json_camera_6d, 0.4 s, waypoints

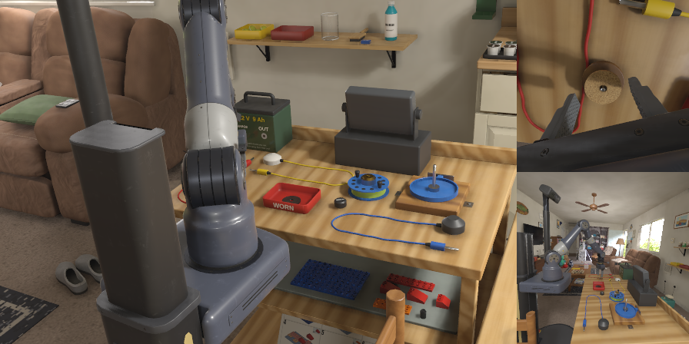R -80 4 1664, 9 90 43, 100 -6 -8, 68. Base. Camera 751, -9 -90 -43
{"arm": {"position": [-0.080, 0.004, 1.664], "rotation": [0.042, -0.430, 0.902, 0.995, -0.060, -0.075], "gripper": 0.068}, "base": [0.000, 0.000, 0.000]}

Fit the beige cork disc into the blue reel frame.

{"arm": {"position": [-0.079, 0.016, 1.670], "rotation": [0.042, -0.431, 0.901, 0.995, -0.060, -0.075], "gripper": 0.068}, "base": [0.000, 0.000, 0.000]}
